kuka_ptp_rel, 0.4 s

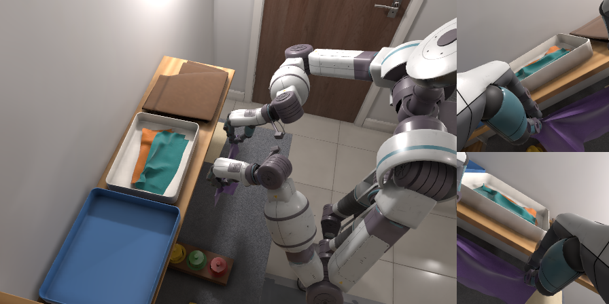R joints 65 29 -67 131 17 -102 76, 564 36 374, 27 6 -96, 96 0 27, 0, tips 21 41 153, 29 57 153, 7 56 152. L joints 24 31 -8 138 22 -94 30, 567 223 376, 27 -7 -96, -96 0 -27, 0, tips 21 -41 152, 29 -58 153, 6 -56 151. Torso joints 568. Base. Camera 420 898 1522, 10 -57 -82, -97 -23 4

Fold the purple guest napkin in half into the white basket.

R: PTP_REL {A1 3.94, A2 -3.03, A3 1.58, A4 -1.54, A5 2.21, A6 -2.60, A7 -1.01}
L: PTP_REL {A1 5.12, A2 0.86, A3 2.10, A4 -0.96, A5 4.06, A6 -3.03, A7 -0.64}
